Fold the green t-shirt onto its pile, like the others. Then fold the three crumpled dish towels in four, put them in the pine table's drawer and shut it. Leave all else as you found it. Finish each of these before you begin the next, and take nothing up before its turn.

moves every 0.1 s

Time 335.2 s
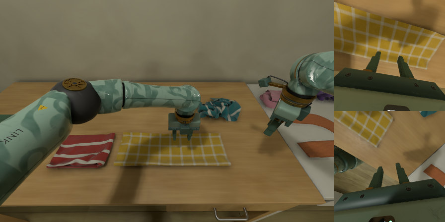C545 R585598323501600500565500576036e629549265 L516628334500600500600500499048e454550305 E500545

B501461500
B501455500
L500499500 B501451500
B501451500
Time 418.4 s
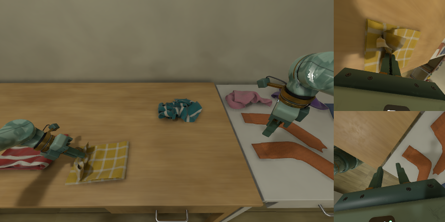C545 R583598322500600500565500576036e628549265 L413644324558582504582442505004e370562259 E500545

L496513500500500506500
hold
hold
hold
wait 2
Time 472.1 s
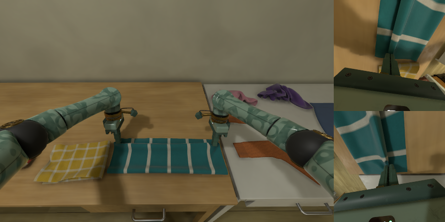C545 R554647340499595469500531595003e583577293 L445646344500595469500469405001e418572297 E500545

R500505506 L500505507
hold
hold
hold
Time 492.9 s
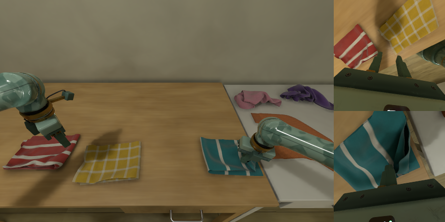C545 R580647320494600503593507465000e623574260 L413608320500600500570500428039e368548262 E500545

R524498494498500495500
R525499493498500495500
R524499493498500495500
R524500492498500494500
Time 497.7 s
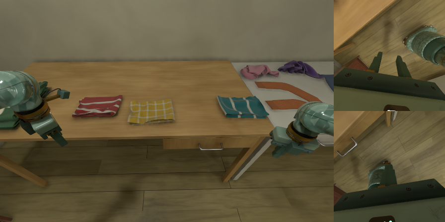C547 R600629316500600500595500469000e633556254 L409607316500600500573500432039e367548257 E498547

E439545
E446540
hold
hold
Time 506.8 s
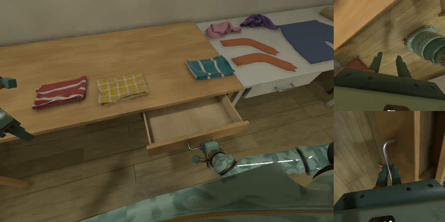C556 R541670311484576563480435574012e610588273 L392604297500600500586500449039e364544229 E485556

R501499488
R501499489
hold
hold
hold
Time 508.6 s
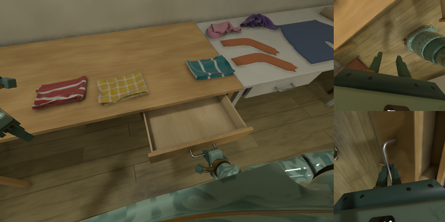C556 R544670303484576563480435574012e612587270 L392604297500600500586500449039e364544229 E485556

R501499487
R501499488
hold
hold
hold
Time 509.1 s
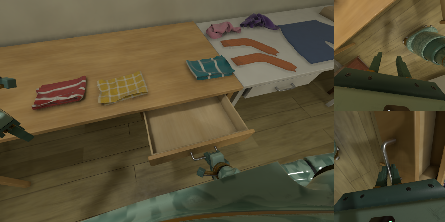C556 R544670300484576563480435574012e613587268 L392604297500600500586500449039e364544229 E485556

R500499493
R501499488
R501499489
hold
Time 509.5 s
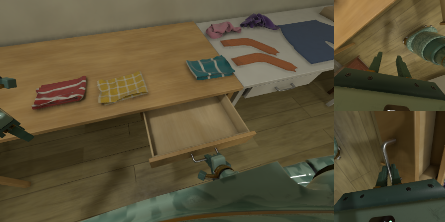C556 R545670297484576563480435574012e614587267 L392604297500600500586500449039e364544230 E485556

hold
hold
R500499492
R501499487
R501499488
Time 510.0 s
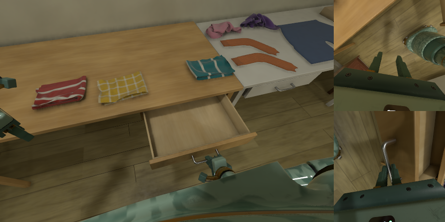C556 R546670295484576563480435574012e614587266 L392604297500600500586500449039e364544229 E485556

hold
hold
hold
R500499492
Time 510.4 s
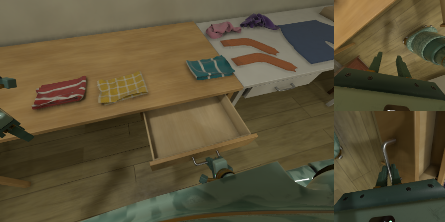C556 R546670294484576563480435574012e614587265 L392604297500600500586500449039e364544229 E485556

R501499487
hold
R499499494
hold
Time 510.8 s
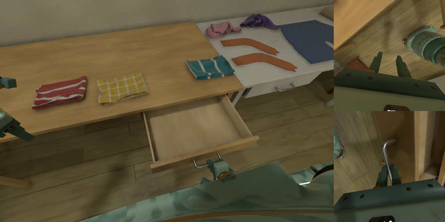C556 R547670291484576563480435574012e615587264 L392604297500600500586500449039e364544230 E485556

hold
R500500492
R501499487
R501499488
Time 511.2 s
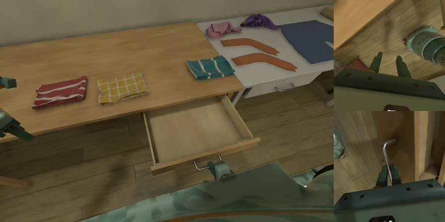C556 R547670288484576563481435574012e615587263 L392604297500600500586500449039e364544229 E485556

hold
hold
hold
R500500492
R501500487
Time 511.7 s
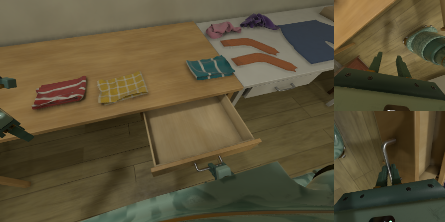C556 R548670287484576563481435574012e615587262 L392604297500600500586500449039e364544229 E485556

R500499488
R499499494
hold
hold
R499500492
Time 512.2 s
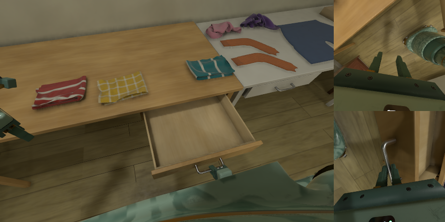C556 R548670285484576563480435574012e616587261 L392604297500600500586500449039e364544229 E485556

R501500487
R500499488
hold
hold
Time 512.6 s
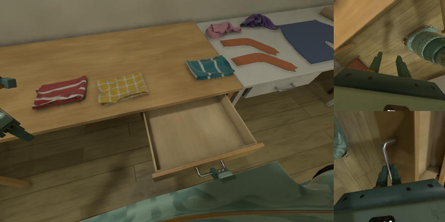C556 R549670282484576563481435574012e616587260 L392604297500600500586500449039e364544230 E485556

R499500492e499500501
R501500487
hold
R499500494
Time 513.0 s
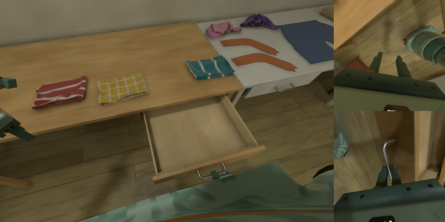C556 R550670280484576563481435574012e616587259 L392604297500600500586500449039e364544230 E485556

hold
hold
R499500492
R501500487
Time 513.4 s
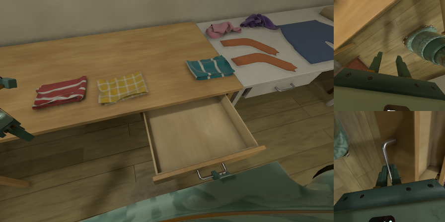C556 R550670279484576563481435574012e616587259 L392604297500600500586500449039e364544229 E485556

R500500488
hold
hold
R498500497499500501510
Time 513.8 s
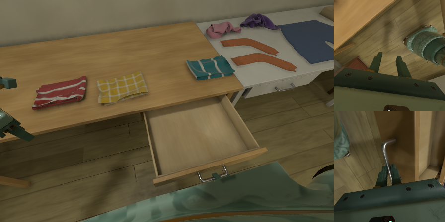C556 R550670277484576563481435574012e616587258 L392604297500600500586500449039e364544229 E485556

R498500498499500501518
R498500500
R500500501500500500503
R502496497
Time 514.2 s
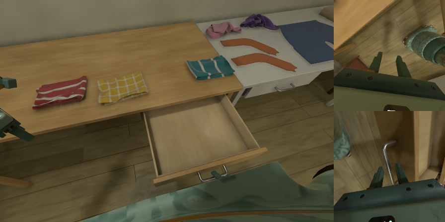C556 R550670277484576563481435574033e616587258 L392604297500600500586500449039e364544230 E485556

R503491491
R503486486
R504481485
R506479491499500500500
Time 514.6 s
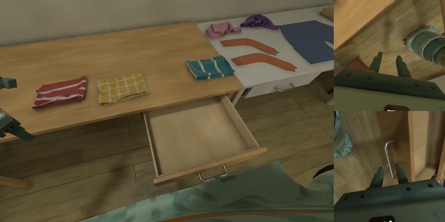C556 R552663272484577562481436574033e619584256 L392604297500600500586500449039e364544230 E485556

R509478498
R516477504498501499500
R523477507496501499500
R526479508495502499500
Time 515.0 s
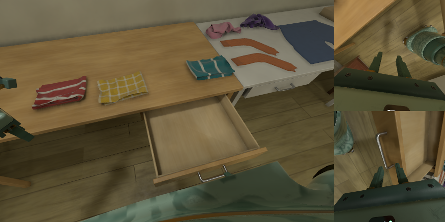C556 R559654273485580559481440577033e625574258 L392604297500600500586500449039e364544230 E485556

R525481508495502499500
R519486508495503498500
R513490510494504498503
R507494516493506499500
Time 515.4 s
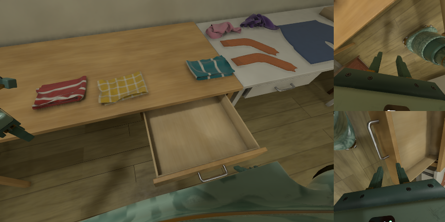C556 R567648277490585552484447583036e630562263 L392604297500600500586500449039e364544230 E485556

R504496523493508499500
R500497530492510499500
R498497535491512499500
R496497539491514499500
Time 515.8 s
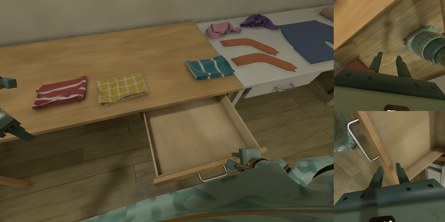C556 R566647290498591542497458591036e630559267 L392604297500600500586500449039e364544230 E485556

R496498541491515499503
R494498540491516500500e490509520
R493496538491516501500
R492494535492515502500
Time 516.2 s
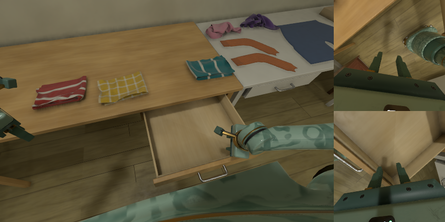C556 R564646307506595529519470594039e625563275 L392604297500600500586500449039e364544230 E485556

R492494530492515502503
R490492527493515502500
R487490524494515502500
R483488522495515503500
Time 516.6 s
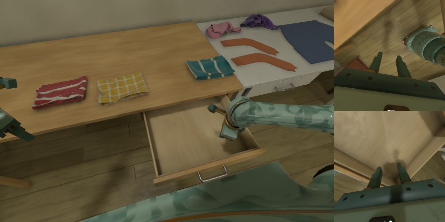C556 R559642319508598518540480590042e620567282 L392604297500600500586500449039e364544230 E485556

R479486520495515503503
R476484519495515503500
R473483518495515503500
R470481517496516503500
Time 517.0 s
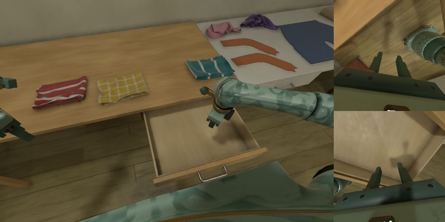C556 R548635327506599509560489580045e612572291 L392604297500600500586500449039e364544230 E485556

R468479515496516503503
R466478514497516503500
R467479512497516503500
R479487507498510501500
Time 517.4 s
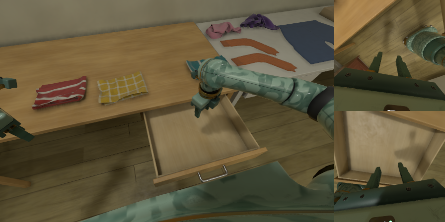C556 R536627332504600504575494566048e600573301 L392604297500600500586500449039e364544230 E485556

hold
hold
R501499499501500501500
hold
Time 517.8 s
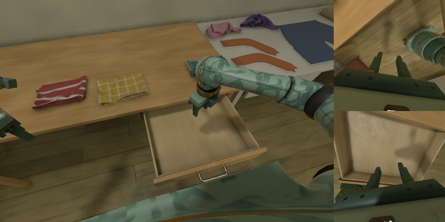C556 R534626333504600503577495563048e598572302 L392604297500600500586500449039e364544230 E485556

R500500500
hold
B502502500
B505506500
B509510500
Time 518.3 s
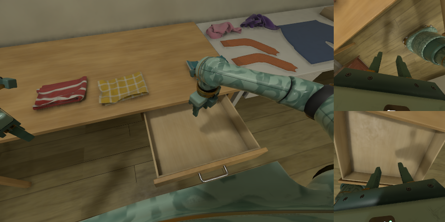C556 R534626333504600504577495563048e598572302 L392604297500600500586500449039e364544230 E485556

B513514500
B517517499
B520520499
B523524500
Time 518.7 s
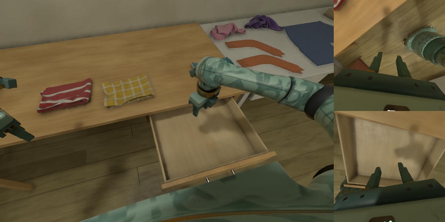C556 R534626333504600504577495563048e598572302 L392604297500600500586500449039e364544230 E485556

B525526500
B527528499
B528529499
B529530500
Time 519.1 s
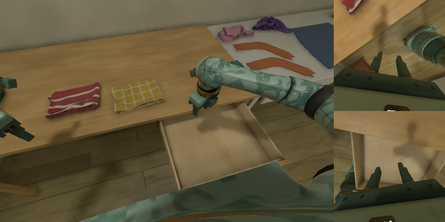C556 R534626333504600504577495563048e599572302 L392604297500600500586500449039e364544230 E485556

B529530500
B529530499
B528529499
B526527500
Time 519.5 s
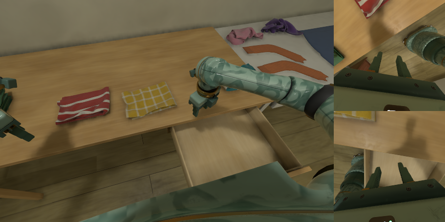C556 R534626333504600504577495563048e599572302 L392604297500600500586500449039e364544230 E485556

B524525500
B521522499
B518519499
B515515500
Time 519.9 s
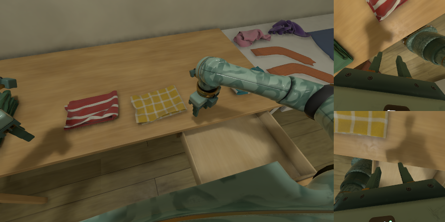C556 R534626333504600504577495563048e599572302 L392604297500600500586500449039e364544230 E485556

B511511500
B507507500
B504504500
hold
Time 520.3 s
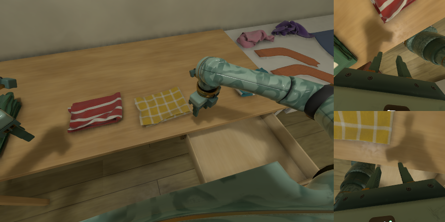C556 R534626333504600504577495563048e599572302 L392604297500600500586500449039e364544230 E485556

hold
hold
R495503511500504501500
R489506523499508501500
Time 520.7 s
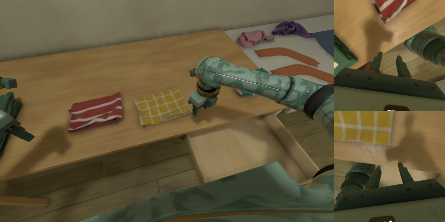C556 R533627335503600503579495562048e597573303 L392604297500600500586500449039e364544230 E485556

R486508529499509501500
R486508528499509502500
R486508528499510502500
R486507528500510502503
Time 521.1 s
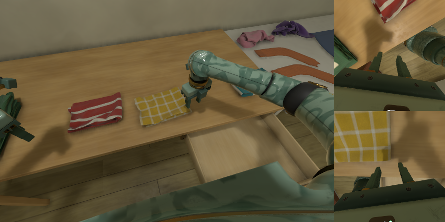C556 R528631347502600500586498550048e588575307 L392604297500600500586500449039e364544230 E485556

R486507528500510502500
R486508528500509502500
R486507529500509502500
R487507526500509502500
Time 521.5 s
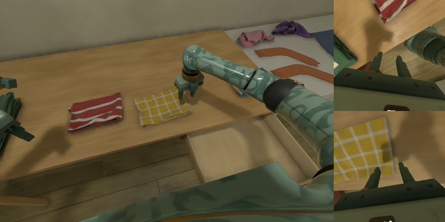C556 R522634359499600499593501538051e576576311 L392604297500600500586500449039e364544230 E485556

R492504517500506501500
hold
hold
hold
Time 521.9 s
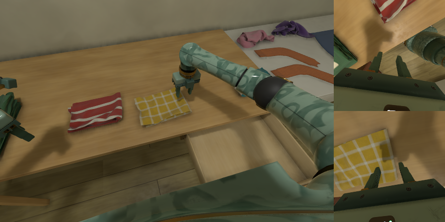C556 R520635363498600499594502533051e572575313 L392604297500600500586500449039e364544230 E485556

R500507501500500503497
R501514502499500506500
R501517501498500506500
R501514501499500505500
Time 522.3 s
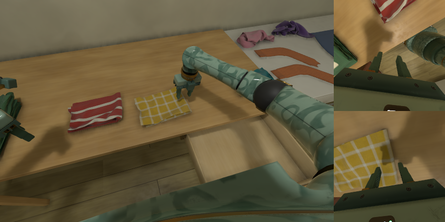C556 R520640364492600497594508533048e572577311 L392604297500600500586500449039e364544230 E485556

R500513500
R500512500
R500510500500500500500
R501509499
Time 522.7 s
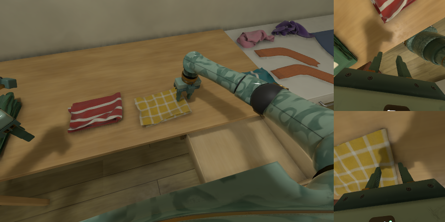C556 R520645364490599497594511533048e570579310 L392604297500600500586500449039e364544230 E485556

R501508499
R500507500
R500504500
hold
